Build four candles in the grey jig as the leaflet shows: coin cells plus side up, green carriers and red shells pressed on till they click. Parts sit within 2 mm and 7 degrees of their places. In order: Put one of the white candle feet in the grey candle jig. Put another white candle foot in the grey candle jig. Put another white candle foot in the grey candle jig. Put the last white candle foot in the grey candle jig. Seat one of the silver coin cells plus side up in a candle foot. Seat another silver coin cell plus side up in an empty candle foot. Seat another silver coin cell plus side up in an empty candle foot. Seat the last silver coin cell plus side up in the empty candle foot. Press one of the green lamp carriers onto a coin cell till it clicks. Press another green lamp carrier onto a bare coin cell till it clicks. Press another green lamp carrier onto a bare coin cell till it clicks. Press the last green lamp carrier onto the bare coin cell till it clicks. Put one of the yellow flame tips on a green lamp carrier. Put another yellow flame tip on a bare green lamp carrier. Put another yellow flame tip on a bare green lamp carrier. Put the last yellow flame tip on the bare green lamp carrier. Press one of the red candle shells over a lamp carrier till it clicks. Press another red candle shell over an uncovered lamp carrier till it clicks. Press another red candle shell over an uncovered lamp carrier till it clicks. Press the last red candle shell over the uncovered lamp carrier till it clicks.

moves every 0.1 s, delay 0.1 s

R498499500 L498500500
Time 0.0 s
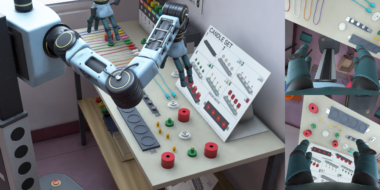C533 R525681567500600500430500572112t519434631i519566631m481566631r481434631e486658510 L460678640500600500570500429112t519566631i519434631m481434631r481566631e406636693

B500500496
B502499487
B504499474
B505498461
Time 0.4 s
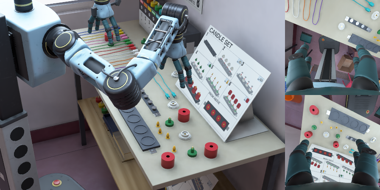C533 R524680562500600500433500574112t519434631i519566631m481566631r481434631e483658506 L463678638500600500567500426112t519566631i519434631m481434631r481566631e411636693

B506498449
L499499499 B508497439
B509496431
B510496426
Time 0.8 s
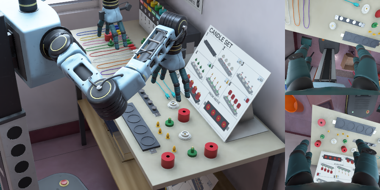C533 R520681540500600500447500585112t519434631i519566631m481566631r481434631e470658492 L473678625500600500553500415112t519566631i519434631m481434631r481566631e431636688

B510496424
B510496423
B509496425
B509496429
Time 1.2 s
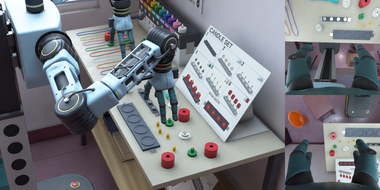C533 R509681513500600500467500595112t519434631i519566631m481566631r481434631e450658478 L482678607500600500533500406112t519566631i519434631m481434631r481566631e456636677

B508497436
B507497445
B506498456
B505498468
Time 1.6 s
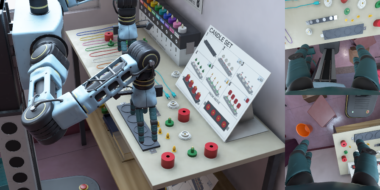C533 R497681495500600500484500599112t519434631i519566631m481566631r481434631e433658470 L487678592500600500517500401112t519566631i519434631m481434631r481566631e472636666

B503499481
hold
R499499501
hold
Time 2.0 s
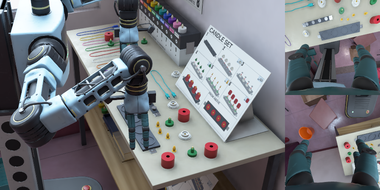C533 R495681491500600500487500599112t519434631i519566631m481566631r481434631e429658469 L487678589500600500513500401112t519566631i519434631m481434631r481566631e475636663

hold
hold
hold
hold
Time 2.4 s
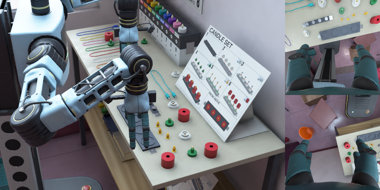C533 R495681491500600500487500599112t519434631i519566631m481566631r481434631e430658469 L487678589500600500513500401112t519566631i519434631m481434631r481566631e475636663

R499500502
R500502504501500500500
R502504506502500500500e504503501
R503507507e505505501
R505509509503500500500e505508501
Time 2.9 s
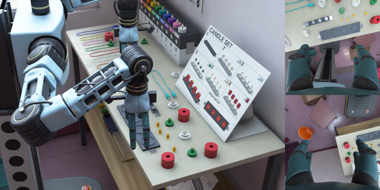C533 R496682492500600501487499599112t519434631i519566631m481566631r481434631e430659469 L487678589500600500513500401112t519566631i519434631m481434631r481566631e475636663

R506510512504500500500e506506501
R508512514504500500500e509509502
R509513517504500500500e511507502
R510514519504499500500e511507502
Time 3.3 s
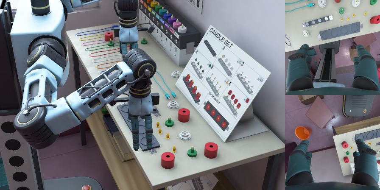C533 R498685496499600505487495599112t519434631i519566631m481566631r481434631e433661470 L487678589500600500513500401112t519566631i519434631m481434631r481566631e475636663

R511514522505499500500e514507503
R511514523505499500500e513509503
R512514525504499500500e514507503
R512515526503498500500e517505504
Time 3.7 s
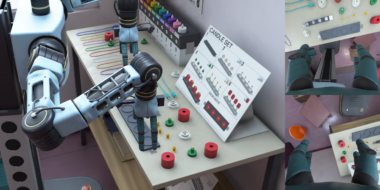C533 R502690502499600510486490599112t519434631i519566631m481566631r481434631e437663471 L487678589500600500513500401112t519566631i519434631m481434631r481566631e475636663

R512514527503498500500e517504504
R512513527e517502504
R512512526501498499500e518502505
R511512525e517500505
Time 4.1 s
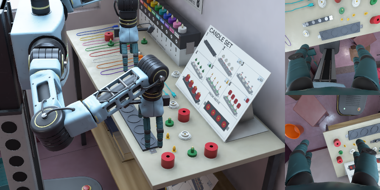C533 R506695511498599512484488598112t519434631i519566631m481566631r481434631e443664472 L487678589500600500513500401112t519566631i519434631m481434631r481566631e475636663

R510511523e517497505
R509510521499500499500e515494504
R508510517498500500500e515492504
R507509514497501499500e512490503
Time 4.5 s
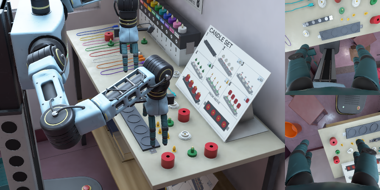C533 R510699518498599511483489598112t519434631i519566631m481566631r481434631e448663473 L487678589500600500513500401112t519566631i519434631m481434631r481566631e475636663

R506509510497501499500e510488502
R505508507497502499500e509487502
R504508504497502499500e507486501
R504507502496503499500e506488501
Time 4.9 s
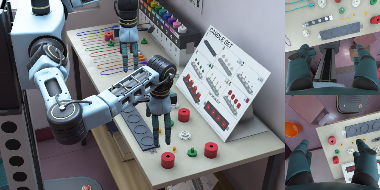C533 R512702521499600507484492598112t519434631i519566631m481566631r481434631e451659474 L487678589500600500513500401112t519566631i519434631m481434631r481566631e475636663

R503507500496503499500e505490501
R502506499497503499500e503491501 Le500500499
R501505498497503500500e502492500
R501504497497503500500e501492500 Le499499500
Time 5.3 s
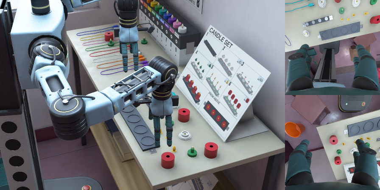C533 R513704520499600504487496599112t519434631i519566631m481566631r481434631e452656474 L487678589500600500513500401112t519566631i519434631m481434631r481566631e475636663

R500504497497503500500e501493500
R500503497e500495500
R500502497499502499500e500497500
Re500497500 Le501503499
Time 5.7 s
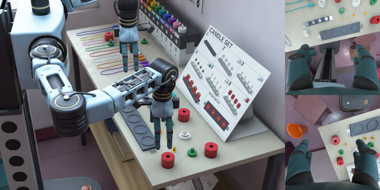C533 R514705519499600501490499600112t519434631i519566631m481566631r481434631e452654474 L487678589500600500513500401112t519566631i519434631m481434631r481566631e475635664

R499500499499501499500
R499500500
hold
hold
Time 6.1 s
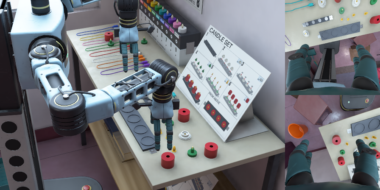C533 R514706518500600500491500600112t519434631i519566631m481566631r481434631e451653474 L487678589500600500513500401112t519566631i519434631m481434631r481566631e475636663

hold
hold
hold
R498498501
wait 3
R500504504t500504500i500496500m500496500r500504500 L503499511500503500500t500495500i500505500m500505500r500495500
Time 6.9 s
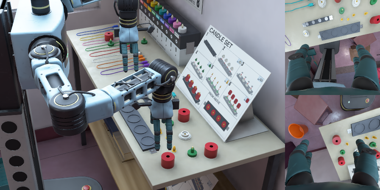C533 R514706518500600500491500600112t519434631i519566631m481566631r481434631e451653474 L487678589500600500513500401112t519566631i519434631m481434631r481566631e475636663

R502509506t500512500i500488500m500488500r500512500 L508499523500507500500t500488500i500512500m500512500r500488500
R506514512t500512500 L514500539500509500500t500488500i500512500m500512500r500488500
R509516518t500511500i500489500m500489500r500511500 L519500551500510500500t500489500i500511500m500511500r500489500
R513517523t500511500i500490500m500490500r500510500 L523500560500511500500t500489500i500511500m500511500r500489500
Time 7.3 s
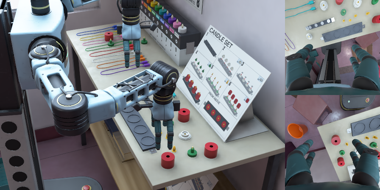C533 R516709521500600500491500600091t519447631i519554632m481554632r481446631e454654475 L491678598500600500505500400090t519553631i519446631m481446631r481554631e474637672

R515516526500500500500t500511500i500489500m500489500r500511500 L524500564500511500500t500489500i500511500m500511500r500489500
R516515527t500511500i500489500m500489500r500511500 L525499566500511500500t500489500i500511500m500511500r500489500
R517515528t500511500i500490500m500490500r500511500 L525499566501511500500t500489500i500511500m500511500r500489500
R517514528t500511500i500489500m500489500r500511500 L525500566501511500500t500489500i500511500m500511500r500489500e477502540
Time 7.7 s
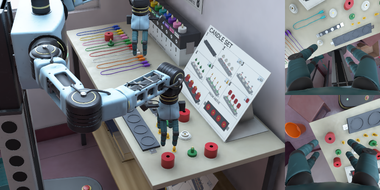C533 R521715529499600500491500600065t519461631i519542632m481542632r481458632e463655480 L500678618500600499493499400064t519539631i519459631m481459631r481541631e469641687

R518513529t500512500i500489500m500489500r500511500e527502520 L525500566501511500500t500488500i500511500m500511500r500489500e476496535
R518513529t500510499i500489499m500489499r500511499 L525499565501511499500t500490500i500512500m500512500r500488500
R518512529t500506499i500490499m500490499r500510499 L523499562500511499500t500494500i500505500m500505500r500495500
R518512529t500503500i500494500m500494500r500506500 L519499552500511499500t500497500i500506500m500506500r500494500
